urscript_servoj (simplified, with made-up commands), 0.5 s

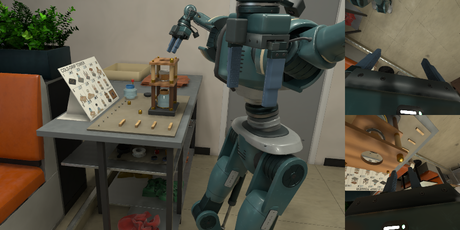R joints 103 139 -72 112 -66 96 138, 156 -552 354, 50 19 -85, -35 94 1, 31. L joints 26 118 -6 115 122 -98 20, 290 420 413, 0 0 -100, 0 100 0, 110. Torso joints 457. Base. Camera 546 840 534, -26 -90 -34, -96 27 2
right: servoj([1.8027, 2.4291, -1.2560, 1.9488, -1.1457, 1.6761, 2.4137])
right: rq_move(184)
left: servoj([0.4490, 2.0534, -0.1016, 2.0140, 2.1329, -1.7087, 0.3479])
left: rq_move(0)
set_torso([0.457])
set_base([0.000, 0.000, 0.0000])

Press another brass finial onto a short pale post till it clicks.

right: servoj([1.8034, 2.4285, -1.2594, 1.9453, -1.1470, 1.6751, 2.4107])
left: servoj([0.4446, 2.0548, -0.0963, 2.0152, 2.1346, -1.7080, 0.3507])
set_base([-0.009, -0.017, 0.0024])
